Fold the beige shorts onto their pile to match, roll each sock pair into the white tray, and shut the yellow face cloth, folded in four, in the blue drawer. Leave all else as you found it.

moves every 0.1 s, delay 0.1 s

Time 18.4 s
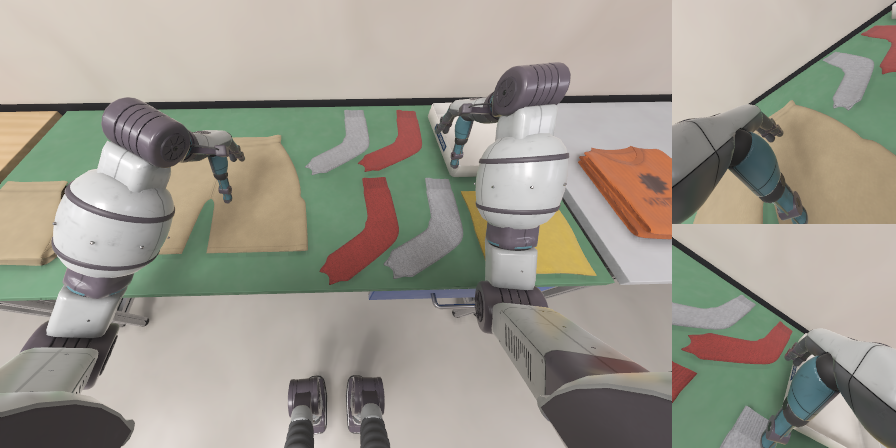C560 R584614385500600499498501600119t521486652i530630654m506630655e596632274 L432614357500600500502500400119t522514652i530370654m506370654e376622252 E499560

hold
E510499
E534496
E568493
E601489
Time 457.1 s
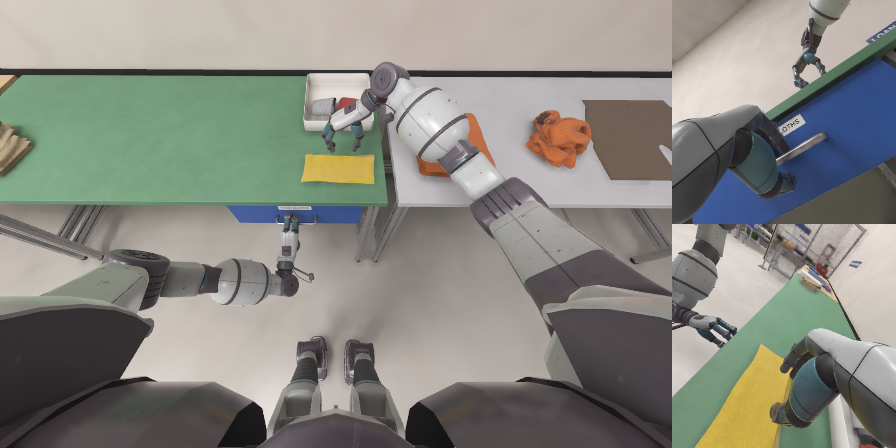C563 R508648403498600500400498505055t521520653i530596654m506596654e595607314 L459708360501538593500593462035t522470654i530414655m506415655e389625282 E500563

Lt500498500i500502500m500501500
Lt500495499i500504500m500502500
Lt500503501i500498501m500500501
Lt500500501i500501500m500503500
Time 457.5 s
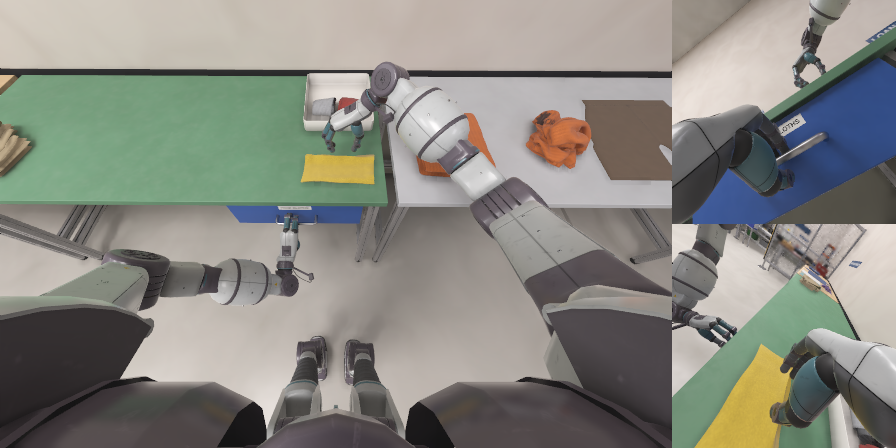C563 R508648403498600500400498505055t521520653i530596654m506596654e595607314 L459708360501538593500593462024t522463652i530420654m506417654e389625282 E500563

Lt500492498i500505498m500503499
Lt500499500i500501500m500501500
Lt500499501i500502501m500503501
Lt500499500i500499500m500501500
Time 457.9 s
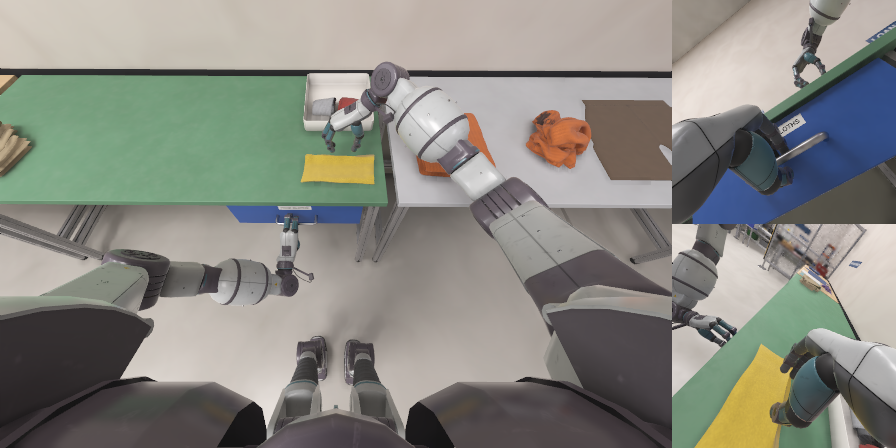C563 R508648403498600500400498505055t521520653i530596654m506596654e595607314 L459708360501538593500593462020t522461652i530421654m506419654e389625282 E500563

Lt501484495i500509497m500505498
Lt500498500i500502500m500502500
Lt499502502m500503501
Lt499509502i500499502m500503501
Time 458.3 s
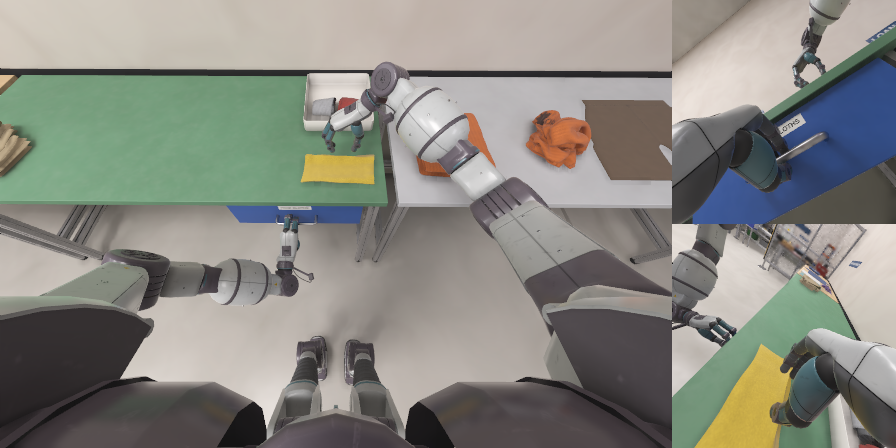C563 R508648403498600500400498505055t521520653i530596654m506596654e595607314 L459708360501538593500593462011t522455652i530425653m506423654e389625282 E500563

Lt501496499i500502499m500502499
Lt502487496i500508497m500504498
Lt500497500i500502500m500503500
Lt499504502m500503501
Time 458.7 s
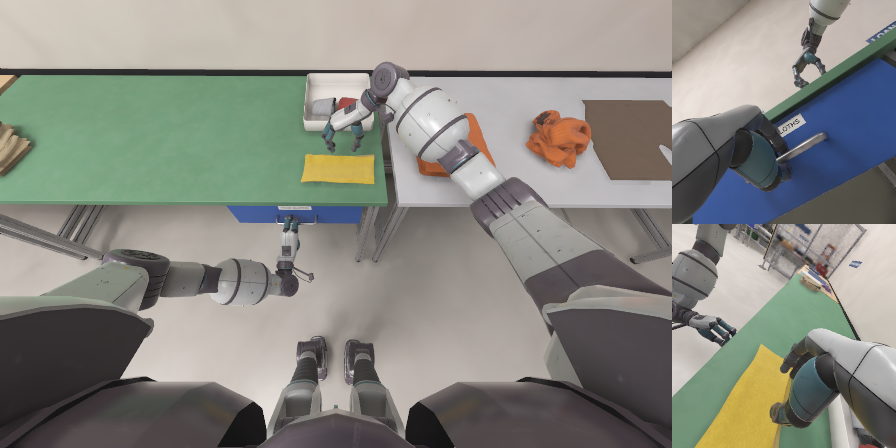C563 R508648403498600500400498505055t521520653i530596654m506596654e595607314 L459708360501538593500593462004t522452651i530429652m506427653e389625282 E500563

Lt499507502i500499502m500503501
Li500503501m500504501
Li500504500m500505500
Li500506500m500505500
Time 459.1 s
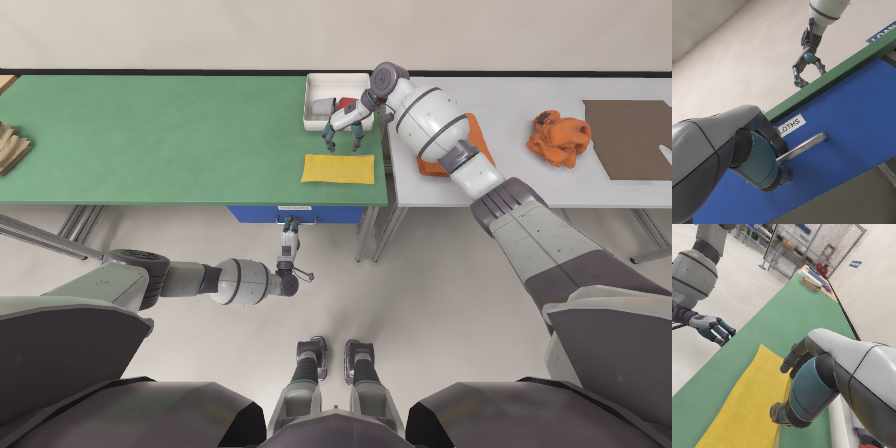C563 R508648403498600500400498505055t521520653i530596654m506596654e595607314 L459708360501538593500593462009t521459653i530429655m506431655e389625282 E500563

Lt500498500m500501500
Lt501485496i500508497m500503498
Lt503473491i499515493m500507496
Lt504469487i499520490m501509495
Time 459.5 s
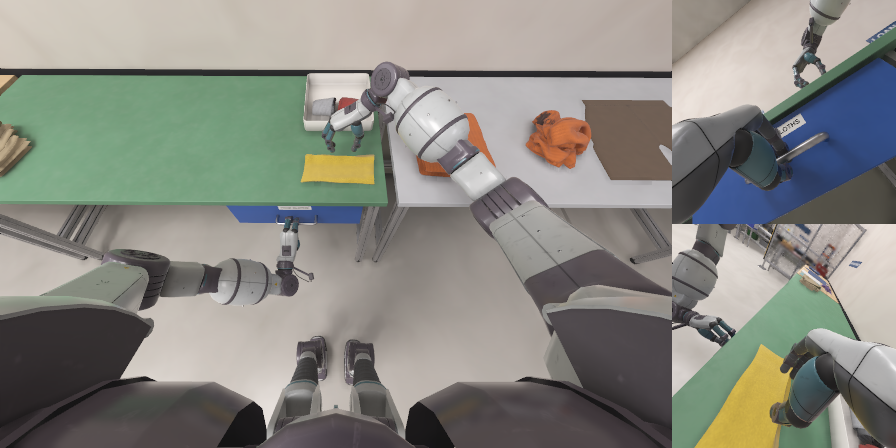C563 R508648403498600500400498505055t521520653i530596654m506596654e595607314 L459708360501538593500593462000t522452652i530434654m506435654e389625282 E500563

Lt503474488
Lt503474489i499519491m500507497
Lt503475489i499519491m500506497
hold
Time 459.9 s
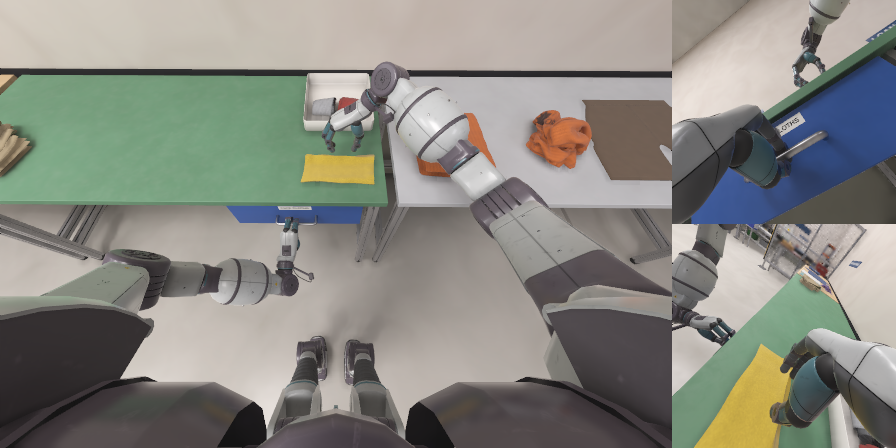C563 R508648403498600500400498505055t521520653i530596654m506596654e596607313 L459708360501538593500593462000t521449651i528435653m506439652e389625281 E500563

Lt504474488i502520491
hold
Lt505474489m500506497
hold
Lt504474489
L499498496m501506497
L499498494i503521491e499499501
L499498491e498499500
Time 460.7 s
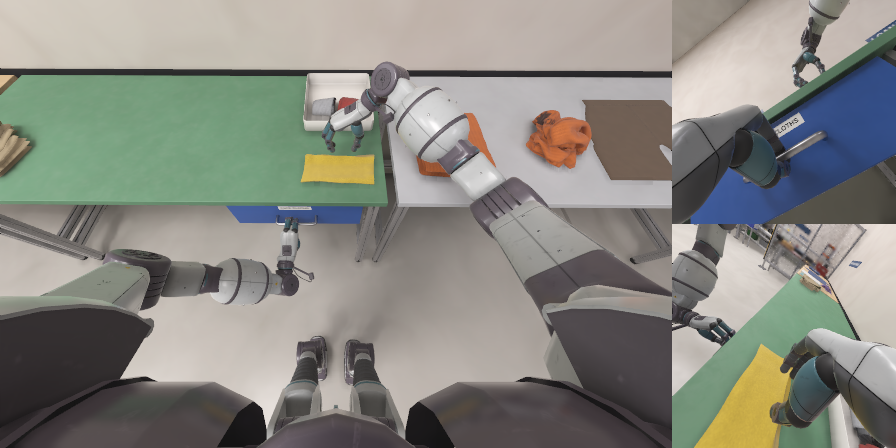C563 R508648403498600500400498505055t521520653i530596654m506596654e595607313 L459708360501538593500593462000t520449651i525436653m506440652e389625282 E500563

L500498489e497500498
L501499486t502473488i498519491m500507496e497501496
L501498485
L500498485
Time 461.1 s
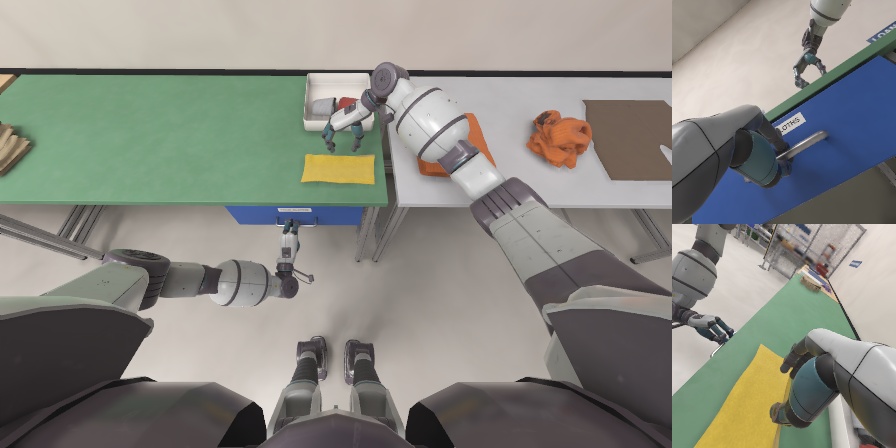C563 R508649403498600500400498505055t521520653i530596654m506596654e596607313 L459708357501538593500593462000t522449651i530436654m506440652e389625281 E500563

L499498485i503521490
L499498484m501506497
L499498482
L500498479i499519491
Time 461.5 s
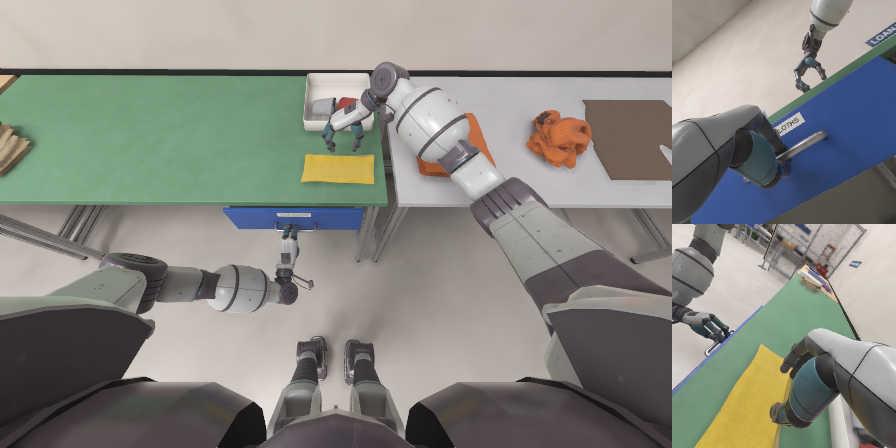C563 R508648403498600500400498505055t521520653i530596654m506596654e596607313 L459708352501538593500593462000t521449651i529436653m505441652e387625279 E500563

L501498477e496501494
L501498475t502473488
L501498475i495517492e494504485
L501498474e493506478
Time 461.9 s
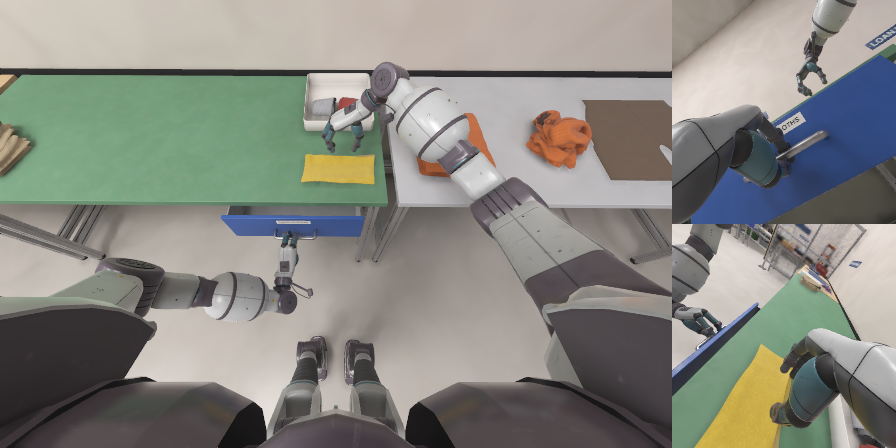C563 R508648403498600500400498505055t521520653i530596654m506596654e596607313 L458708344501538593500593462000t522449651i534438653m505442651e386626276 E500563

L501499473e493505479
L502499472t502472488i492515494e494505479
L502499473e493506477
L502498473t503473488i493516492e494505479
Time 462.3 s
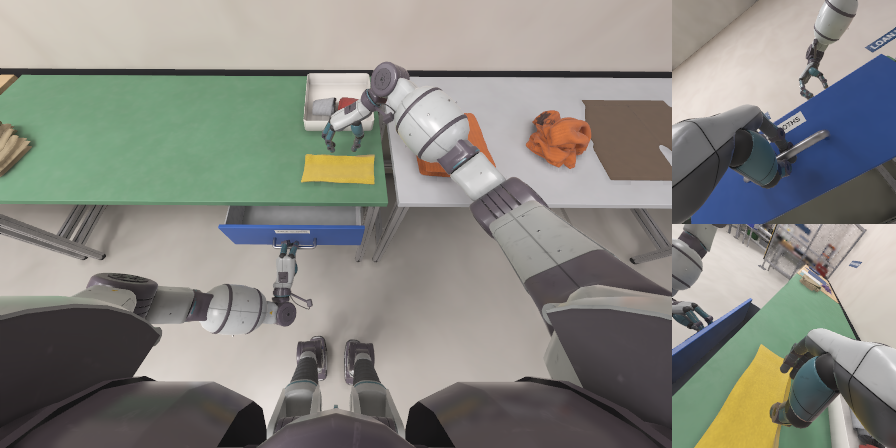C563 R508649403498600500400498505055t521520653i530596654m506596654e596607314 L458708334501538593501593462000t522449651i536438653m506443651e383628268 E500563

L501498474t505473488i495519491e494504479
L501498474e494504476
L502499474
L501498475
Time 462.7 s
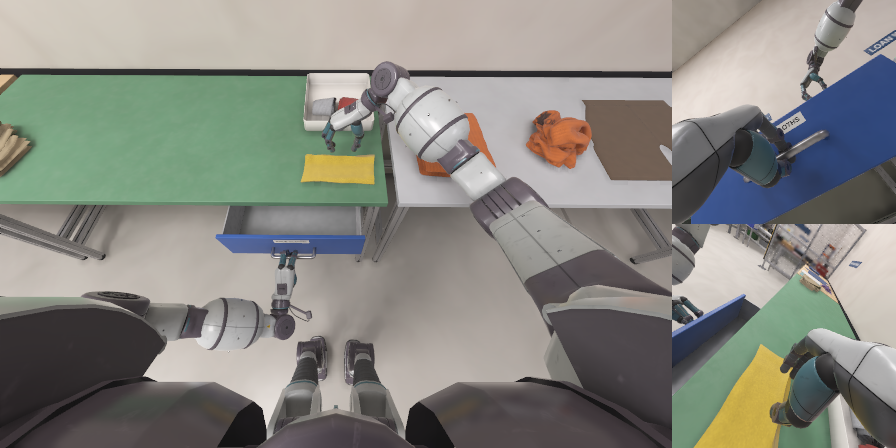C563 R508648403498600500400498505055t521520653i530596654m506596654e596607313 L458708324501538593500593462000t522449651i535438654m506443651e381630258 E500563

L501498478e497502484
L501498482e497503482
L501498485t506472488i494519491m501504498e497502484
L501498490e498501490
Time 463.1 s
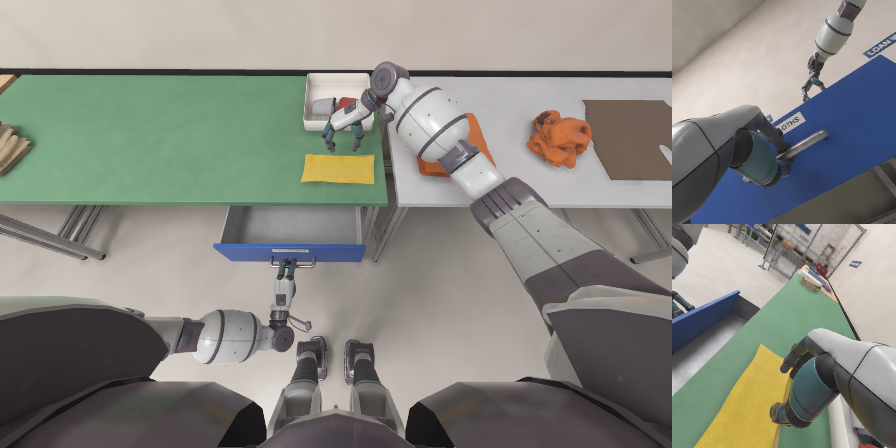C563 R508648403498600500400498505055t521520653i530596654m506596654e596607314 L458708316501538593500593462000t522449651i534438654m506443651e380631252 E500563

hold
hold
hold
R500503500m500501500 L501498496
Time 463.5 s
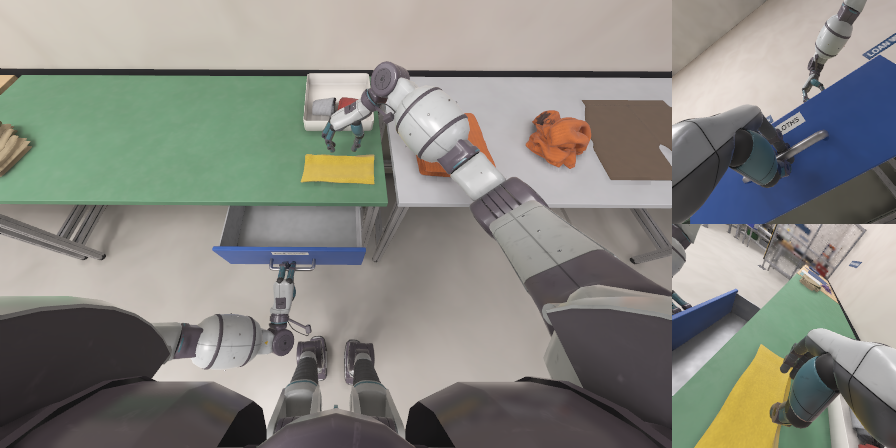C563 R508648404498600500400498505055t521520653i530596654m506596654e596607314 L458708314501537593500593463000t521449652i532438654m506443651e379631250 E500563

R500506500 L501498492
R500509499 L501498489
R500510499 L501498487
R501511500 L501498487t507471487i496519490
